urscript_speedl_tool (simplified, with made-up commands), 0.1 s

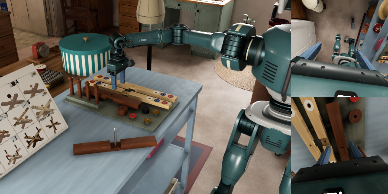R -112 643 1231, 0 100 1, -48 1 -88, 57. L 520 340 664, 0 100 0, -82 0 57, 110. Base. Camera 1604, 1 50 87, 100 -2 0

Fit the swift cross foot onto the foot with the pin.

right: speedl(in_tool([0.002, 0.012, 0.089, 0.00, 0.00, 0.00]), a=5)
right: rq_move(122)
left: speedl(in_tool([0.000, 0.000, 0.000, 0.00, 0.00, 0.00]), a=5)
left: rq_move(0)
set_base([0.000, 0.000, 0.00])
